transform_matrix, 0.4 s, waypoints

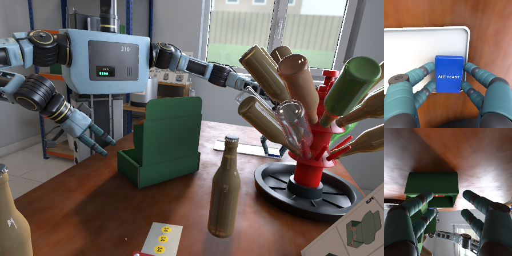R 389 -149 861, -1 71 -70, -100 -2 0, 46, tips 19 -31 131, 19 31 131, -19 31 131, -19 -31 131. L 535 506 771, 4 -1 -100, 77 64 2, 44, tips 18 33 131, 19 -27 131, -19 -29 131, -19 30 131. Base. Camera 1085 -387 1136, -74 61 -29, 61 79 7
right matrix: 0.017 -1.000 -0.013 0.389 -0.703 -0.022 0.711 -0.149 -0.711 -0.003 -0.703 0.861; gripper: 0.046; thumb: 0.019 -0.031 0.131; index: 0.019 0.031 0.131; middle: -0.019 0.031 0.131; ring: -0.019 -0.031 0.131
left matrix: -0.635 0.772 0.036 0.535 0.772 0.636 -0.006 0.506 -0.028 0.024 -0.999 0.771; gripper: 0.044; thumb: 0.018 0.033 0.131; index: 0.019 -0.027 0.131; middle: -0.019 -0.029 0.131; ring: -0.019 0.030 0.131
base: 0.000 0.000 0.000

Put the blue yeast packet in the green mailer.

right matrix: 0.017 -1.000 -0.014 0.389 -0.703 -0.022 0.711 -0.149 -0.711 -0.002 -0.703 0.861; gripper: 0.047; thumb: 0.019 -0.032 0.131; index: 0.019 0.032 0.131; middle: -0.019 0.032 0.131; ring: -0.019 -0.032 0.131
left matrix: -0.635 0.772 0.032 0.535 0.772 0.635 -0.007 0.506 -0.026 0.020 -0.999 0.769; gripper: 0.025; thumb: 0.018 0.022 0.129; index: 0.019 -0.015 0.128; middle: -0.019 -0.015 0.128; ring: -0.019 0.015 0.128
